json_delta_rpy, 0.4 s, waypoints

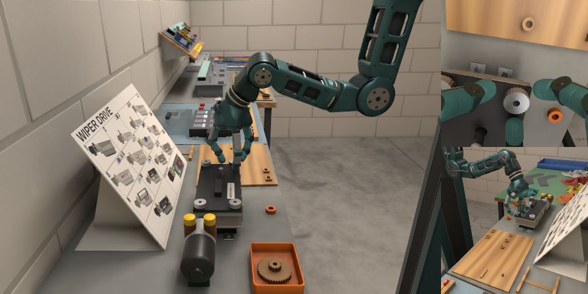R 407 134 957, -1 0 -100, -100 -4 1, 41, tips 0 -29 152, 25 14 152, -25 14 153. Base. Camera 124 873 1329, 36 -85 -39, -92 -39 -2

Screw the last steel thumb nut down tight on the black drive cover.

{"arm": {"position": {"x": 0.9, "y": -0.5, "z": -1.3}, "rotation": {"roll": 0.2, "pitch": -0.4, "yaw": 10.6}, "grip": 0.27, "thumb": {"thumb_x": 0.0, "thumb_y": -0.5, "thumb_z": -0.2}, "index": {"index_x": 0.6, "index_y": 0.1, "index_z": 0.1}, "middle": {"middle_x": 0.1, "middle_y": 0.1, "middle_z": 0.0}}, "base": {"forward": 0.1, "left": 0.0, "turn_left": 0.0}}
